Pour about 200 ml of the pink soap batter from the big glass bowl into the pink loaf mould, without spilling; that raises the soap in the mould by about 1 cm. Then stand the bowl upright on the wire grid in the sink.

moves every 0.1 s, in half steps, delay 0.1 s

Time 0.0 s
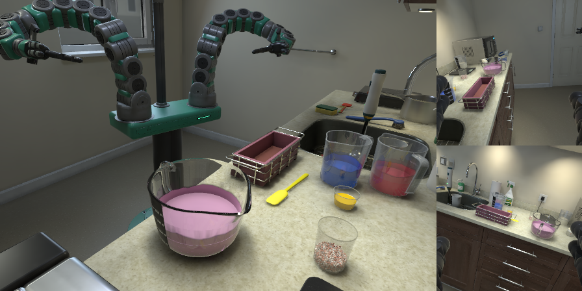C524 R369531486594507466469471409126t500425646i512574647m488574647e318501565 L556525575454507412413515547126t500575645i512426647m488426647e548497679

hold
R505500496499500502500t500506500i500494500m500494500
R511502493500500504500t500512500i500489500m500489500
R523502483501500510500t500511500i500489500m500489500
R534504473500500516500t500509499i500490499m500490499
R549506463499500522500t500507500i500489500m500489500
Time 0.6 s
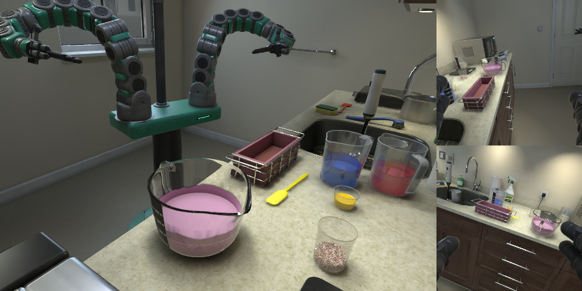C524 R375532481593516466472469409102t500439646i512559647m488559647e321497562 L556525574454507412413515547126t500575645i512426647m488426647e548497679

R561510454499500527500t500506500i500489500m500489500
R571512444500502532500t500506500i500488500m500488500
R580512437499502538500t500506500i500489500m500489500
R583510435498502540500t500507500i500489500m500489500
R584512433498502540500t500508500i500488500m500488500e597430438
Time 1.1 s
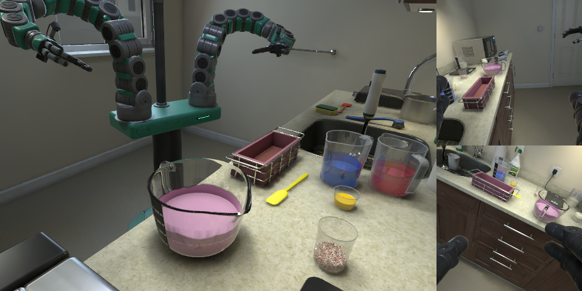C524 R393535467585541467483462409078t500448646i512543647m488543647e337482548 L556525574454507412413515547126t500575645i512426647m488426647e548497679

R587512432496502539500t500509500i500488500m500488500e607434437
R589512433496502539500t500509500i500494500m500494500
R589512433498502540500t500509500i500495500m500495500
R589514433498502540500t500509500i500496500m500496500
R588514431494504538500t500503500i500499500m500499500
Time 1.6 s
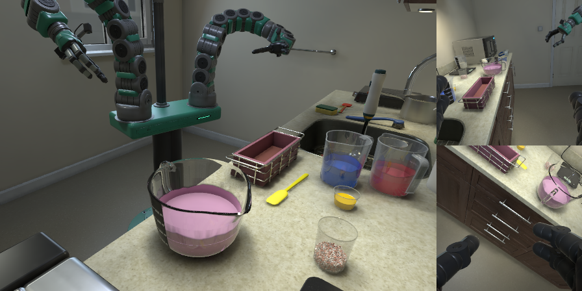C524 R416539449565568467499458409053t500461646i512532647m488532647e368467530 L556525574454507412413515547126t500575645i512426647m488426647e548497679

R589516433492502534500t500508498i500492498m500492498
R589518433489502531500t500503500i500499500m500499500
R591520434487502527500t500505500
R591522434484502523500t500509498i500495499m500495499e621508461
R590524432484502521500t500502500i500501500m500501500
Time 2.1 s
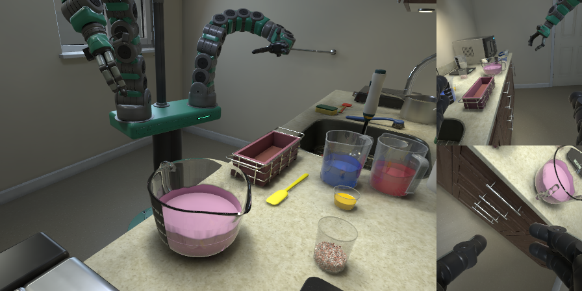C524 R439545431544581461511452413042t500470645i512528646m488528646e402465517 L556525574454507412413515547126t500575645i512426647m488426647e548497679

R589528433481502517500
R589526433479502516500
R589528433479502516500
R590526432478502515500
R585524436479500513500
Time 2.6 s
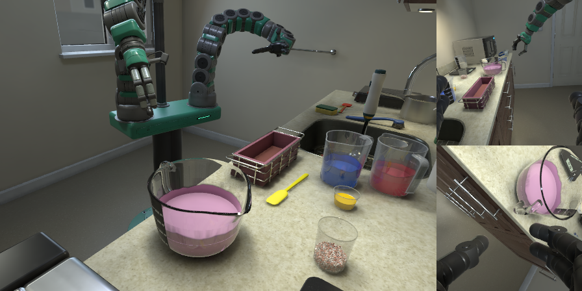C524 R462551412531579448519441421043t500469645i512530647m488530647e429473507 L556525574454507412413515547126t500575645i512426647m488426647e548497679

R578526441481500512500
R566520448482500511500
R553516459486500508500
R537514471490500506500
R527510481
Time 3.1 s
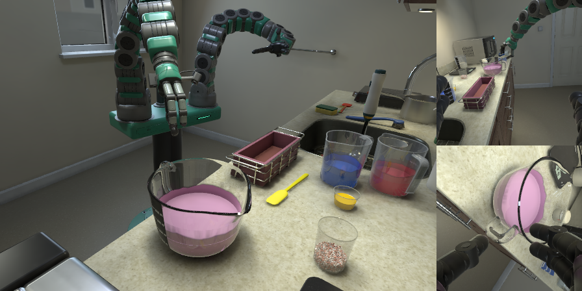C524 R478556400523575439525434429044t500469645i512530647m488530647e446484501 L556525574454507412413515547126t500575645i512426647m488426647e548497679

R515506490496500500500
R505502496497500501500
hold
R498500499
hold
hold
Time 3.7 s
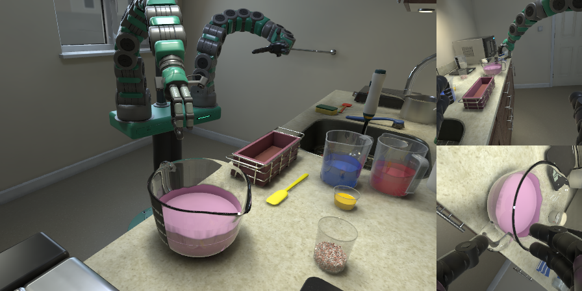C524 R480557398523574437526433430044t500469645i512530647m488530647e447486500 L556525574454507412413515547126t500575645i512426647m488426647e548497679

R504506493
R506512485
R509520475
R514526464
R518534457
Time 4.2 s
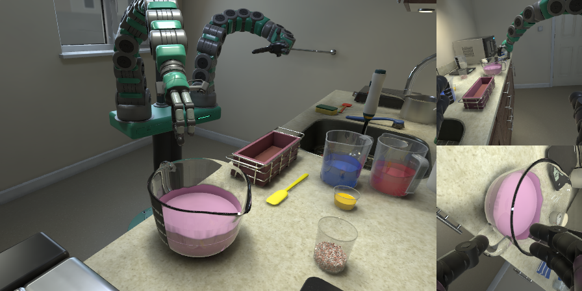C524 R482561393522575437526434430044t500469645i512530647m488530647e448490495 L556525574454507412413515547126t500575645i512426647m488426647e548497679

R515540458
R513544466
R510544474
R506544485
R502544492t500503500i500497500m500497500
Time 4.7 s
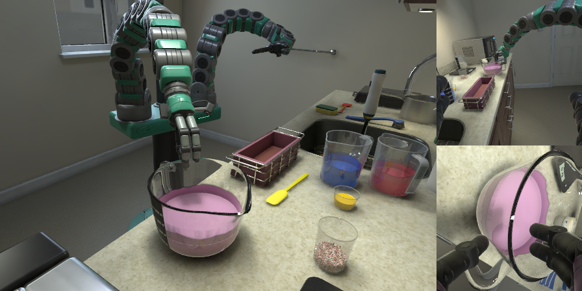C524 R485572385523575438526434430044t500469645i512530647m488530647e449500485 L556525574454507412413515547126t500575645i512426647m488426647e548497679

R502540497t500505500i500495500m500495500
R502534497
R501524498t500505500i500495500m500495500
R501516498t500505500i500495500m500495500
Rt500507498i500495499m500495499
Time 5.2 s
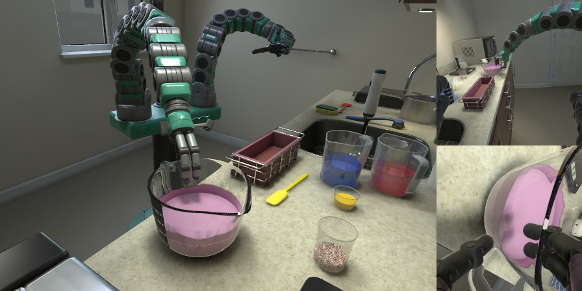C524 R485580384523575437526433430030t500476645i512523646m488523646e450504483 L556525574454507412413515547126t500575645i512426647m488426647e548497679

Rt500501500i500499500m500499500
Rt500505499i500496499m500496499
R500500500t500513496i500489497m500489497
Rt500503501i500496501m500496501
Rt500501502i500498501m500498501
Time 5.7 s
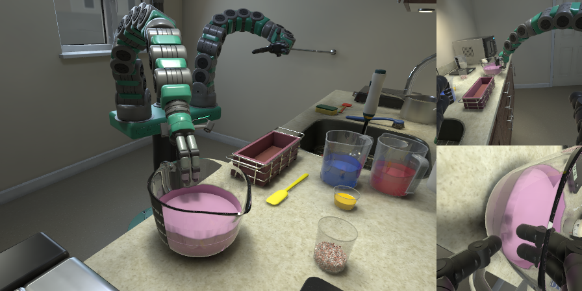C524 R485580384523574437526433430011t500487643i512515645m488515645e450504483 L556525574454507412413515547126t500575645i512426647m488426647e548497679

Rt500499503i500499502m500499502
Rt500503501i500496501m500496501
Rt500505500i500495500m500495500
Rt500501500i500494500m500494500
Ri500494500m500494500
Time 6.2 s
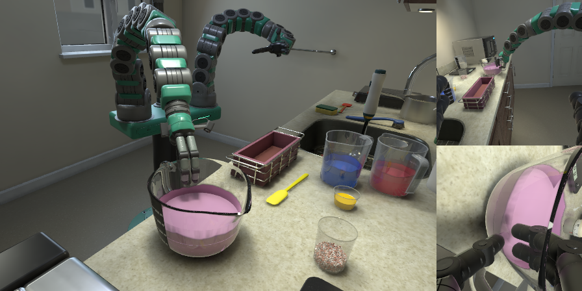C524 R485580384523574437526433430008t500486646i512512647m488512647e450504483 L556525574454507412413515547126t500575645i512426647m488426647e548497679

Rt500509497i500495498m500495498
Rt500521490i500487493m500488493
Rt500530483i500480489m500480489
Rt500529482i500478488m500479488
Rm500478489
Rt500527484
hold
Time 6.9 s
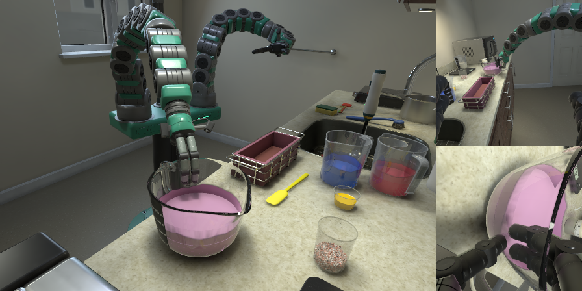C524 R485581384523575438526434430003t500490645i512510646m488509646e450504483 L556525574454507412413515547126t500575645i512426647m488426647e548497679

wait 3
R500496500
hold
hold
R500492500
R500488500497498498500
R500482500495498497500
R500474500492498498500
R502464501490498497500
R501456503490498497500e500480525
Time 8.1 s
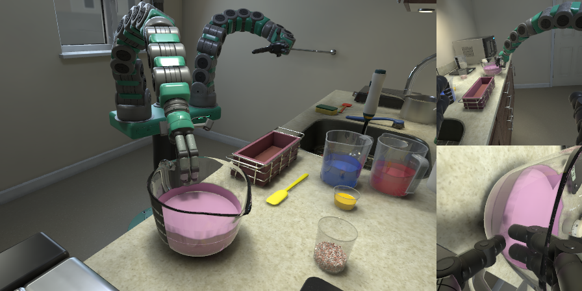C524 R485578384524574437526433431004t500487645i512509646m488508646e449502483 L556525574454507412413515547126t500575645i512426647m488426647e548497679

R498446508489498496500t500530482e500472532
R493432517
R493422524
R495422525
R496432523
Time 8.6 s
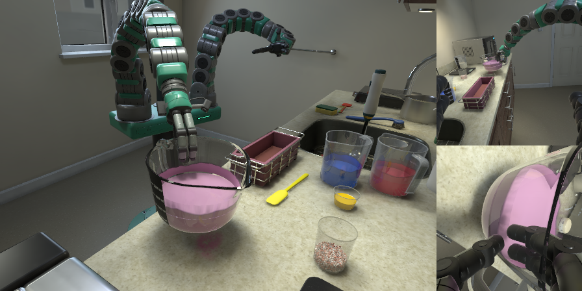C524 R483563389525573437527432432004t500487645i512508646m488508646e447493491 L556525574454507412413515547126t500575645i512426647m488426647e548497679

R495440520490500497500
R496454516
R497466510
R499480506
hold
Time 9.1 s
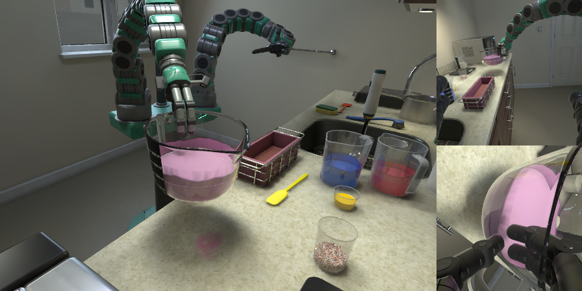C524 R482554392525573437527432432004t500487645i512508646m488508646e446488495 L556525574454507412413515547126t500575645i512426647m488426647e548497679

R500490500489500496500
R501490498487500495500
R500492504495500497500
hold
R499492502494500499500
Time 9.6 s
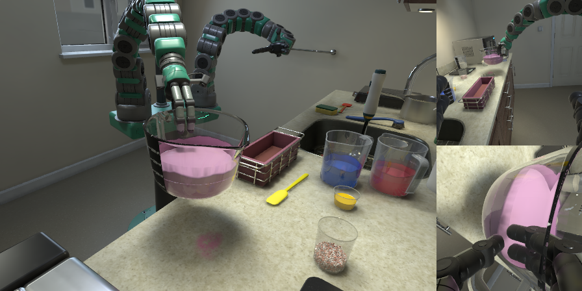C524 R482555393524574437527433431004t500487645i512508646m488508646e446488495 L556525574454507412413515547126t500575645i512426647m488426647e548497679

hold
hold
R502486508487498495500
R501484514487496495500
R499482522487492495500
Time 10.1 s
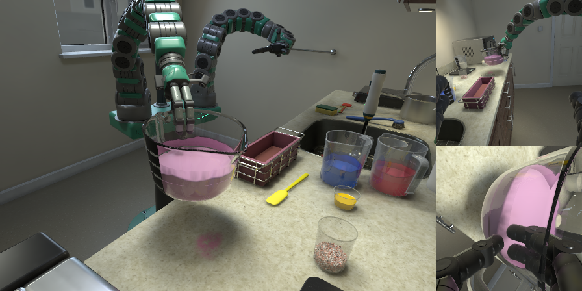C524 R482554393525573437527432432004t500487645i512508646m488508646e446487497 L556525574454507412413515547126t500575645i512426647m488426647e548497679

R497486530487488495500
R497484537487486495500
R496482544489482496500
R495482553489478496500
R494486559489474496500
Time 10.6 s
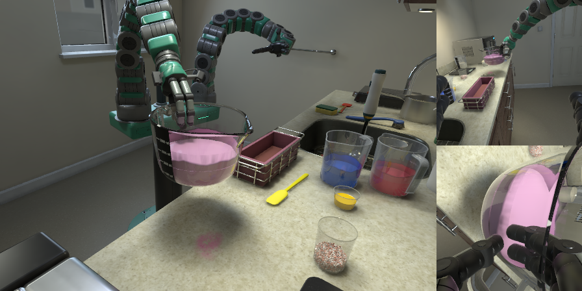C524 R480552404536570438536429440004t500486645i512507645m488507646e438479503 L556525574454507412413515547126t500575645i512426647m488426647e548497679

R493488565489470496500
R493490569490468497500
R497488570492468498500
R496490567494468499500e444488514
R496490564496470500500e454488515
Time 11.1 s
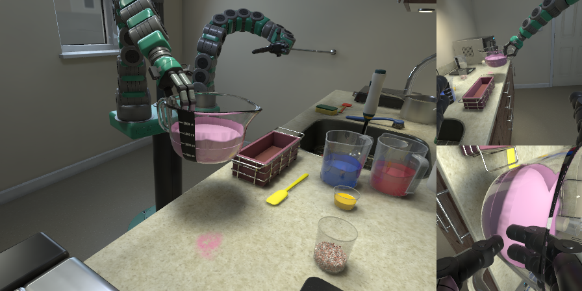C524 R480552420550570448550428452004t500486645i512507645m488507646e421474508 L556525574454507412413515547126t500575645i512426647m488426647e548497679

R493482561495474501500e454488515
R495480562495476501500e460486518
R496480560496478502500e472486521
R498482556497484505500e487484523
R500478548498488508500e500482523
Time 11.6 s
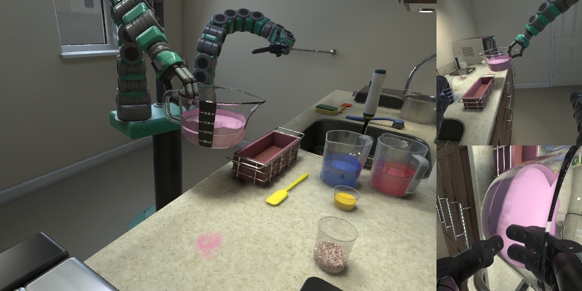C524 R480550438553575462567435465004t500486645i512507645m488508646e418469516 L556525574454507412413515547126t500575645i512426647m488426647e548497679

R500476541499490511500e516482525
R500474532498494512500e525484526
R501474526496498511500e530486524
R502476520496500511500e535490520
R505478512498502512500e540494514
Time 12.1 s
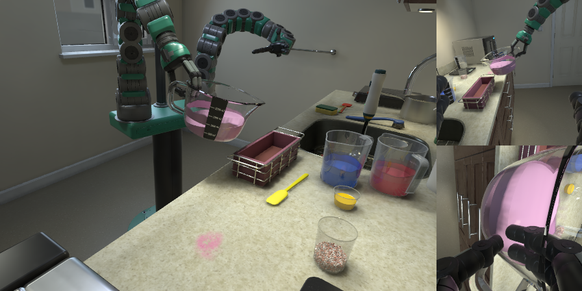C524 R480547446543584466578447468004t500486645i512507645m488508646e429465525 L556525574454507412413515547126t500575645i512426647m488426647e548497679

R505480507498504512500e542498508
R505480503496504511500e538502506
R505482499494506510500e533504503
R504486500493506508500
R504486500493504505500
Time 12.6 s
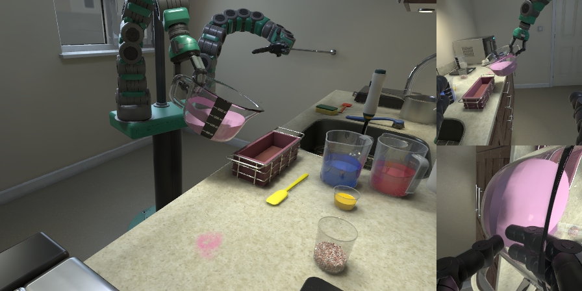C524 R482545448525591467586463464004t500486644i512506645m488509646e442466528 L556525574454507412413515547126t500575645i512426647m488426647e548497679

R504486500495502501500
R504490500497502501500
R503492502497502501500
hold
hold
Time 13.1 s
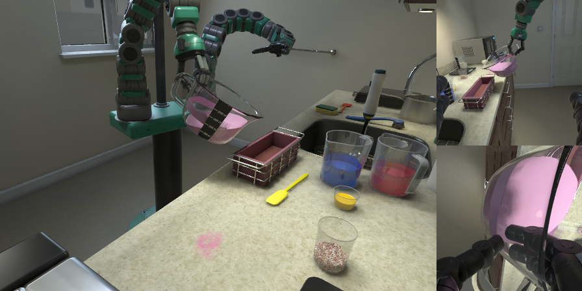C524 R483545448517593466588470463004t500487644i512506645m488509646e447467528 L556525574454507412413515547126t500575645i512426647m488426647e548497679

hold
hold
hold
hold
R501490503
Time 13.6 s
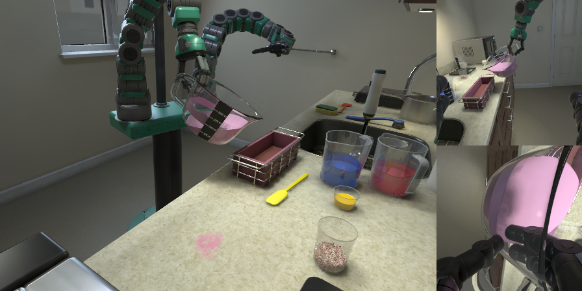C524 R483545448517592466588470463004t500487644i512506645m488509646e447467528 L556525574454507412413515547126t500575645i512426647m488426647e548497679

hold
hold
R500490500
hold
R498490499
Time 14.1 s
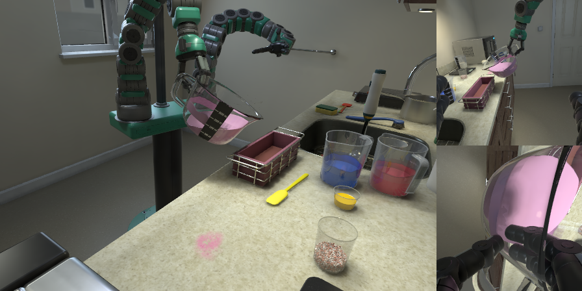C524 R483545447517592466588470463004t500487644i512506645m488509646e447467528 L556525574454507412413515547126t500575645i512426647m488426647e548497679

R492490493495502497500
R490490485496502502500
R498486487496502507500
R507482495497504510500
R512482500497504510500
